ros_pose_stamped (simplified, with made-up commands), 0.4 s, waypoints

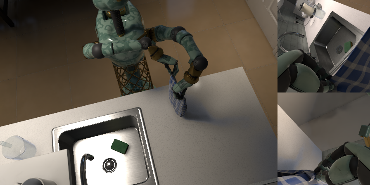R 350 199 1182, 39 3 -92, 43 88 21, 0, tips 10 35 104, 18 40 104, 5 44 106. L 477 200 1181, 24 5 -97, -17 98 1, 0, tips 13 -29 104, 18 -41 105, 3 -38 106. Camera 874 36 2182, -42 -1 -91, 21 97 -11
right_pose: {position: {x: 0.3498, y: 0.1989, z: 1.1819}, orientation: {x: 0.237, y: 0.951, z: 0.064, w: 0.189}}
right_gripper: {position: 0.0000}
right_thumb: {thumb_x: 0.0103, thumb_y: 0.0350, thumb_z: 0.1040}
right_index: {index_x: 0.0176, index_y: 0.0404, index_z: 0.1044}
right_middle: {middle_x: 0.0046, middle_y: 0.0443, middle_z: 0.1060}
left_pose: {position: {x: 0.4770, y: 0.2002, z: 1.1812}, orientation: {x: -0.086, y: 0.989, z: 0.014, w: 0.123}}
left_gripper: {position: 0.0000}
left_thumb: {thumb_x: 0.0129, thumb_y: -0.0287, thumb_z: 0.1042}
left_index: {index_x: 0.0179, index_y: -0.0405, index_z: 0.1050}
left_middle: {middle_x: 0.0034, middle_y: -0.0378, middle_z: 0.1057}

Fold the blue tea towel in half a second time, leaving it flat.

right_pose: {position: {x: 0.3498, y: 0.2075, z: 1.1820}, orientation: {x: 0.220, y: 0.954, z: 0.106, w: 0.175}}
right_thumb: {thumb_x: 0.0173, thumb_y: 0.0660, thumb_z: 0.0854}
right_index: {index_x: 0.0157, index_y: 0.0216, index_z: 0.0933}
right_middle: {middle_x: 0.0042, middle_y: 0.0316, middle_z: 0.0991}
left_pose: {position: {x: 0.4745, y: 0.2171, z: 1.1816}, orientation: {x: -0.110, y: 0.986, z: 0.015, w: 0.124}}
left_gripper: {position: 0.0006}
left_thumb: {thumb_x: 0.0174, thumb_y: -0.0615, thumb_z: 0.0872}
left_index: {index_x: 0.0149, index_y: -0.0181, index_z: 0.0918}
left_middle: {middle_x: 0.0051, middle_y: -0.0273, middle_z: 0.0986}
